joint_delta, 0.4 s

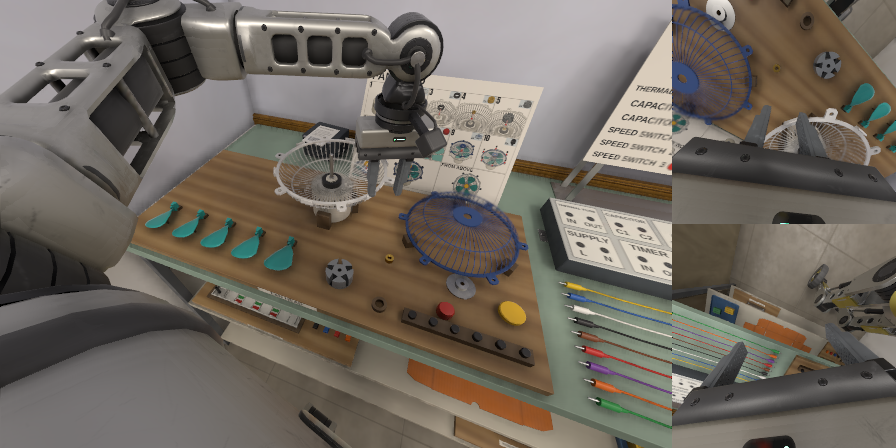R joints 77 111 -50 140 -66 104 -15, 206 -365 258, 0 0 -100, -76 65 0, 110. L joints 102 39 -98 99 -81 89 -84, 454 157 193, 0 1 -100, -60 80 0, 36. Torso joints 424. Base. Head 32 47. Camera 107 42 477, 58 36 -73, 53 -85 0

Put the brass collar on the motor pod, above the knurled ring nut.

R501497505498504505502500 L449441445516453410741500 T498 B500500500
